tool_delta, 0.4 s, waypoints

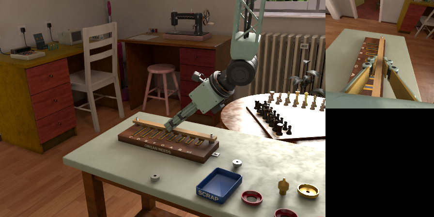R 17 499 1091, -62 68 38, 53 1 85, 23. Base. Camera 1326, -2 37 93, 100 4 0

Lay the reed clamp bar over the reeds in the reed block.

R500501501500500500515
